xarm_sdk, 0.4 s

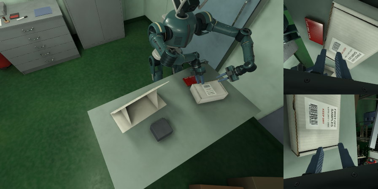R 442 -2 148, 69 9 -72, 72 10 69, 34. L 477 146 160, -37 -44 -81, 93 -18 -33, 22. Base. Camera 868 -707 988, -50 23 -83, 41 91 1
right.set_servo_cartesian([441.6, -1.9, 148.4, 136.3, 0.3, 97.7])
right.set_gripper_position(267)
left.set_servo_cartesian([477.2, 145.7, 159.6, -158.0, 28.6, 90.0])
left.set_gripper_position(171)
base.move(0.0, 0.0, 0.0)

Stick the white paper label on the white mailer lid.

right.set_servo_cartesian([400.3, -4.8, 186.3, 136.3, 0.2, 97.7])
right.set_gripper_position(464)
left.set_servo_cartesian([489.1, 201.6, 183.4, -168.3, 20.8, 82.9])
left.set_gripper_position(461)
base.move(0.1, 0.0, 0.0)
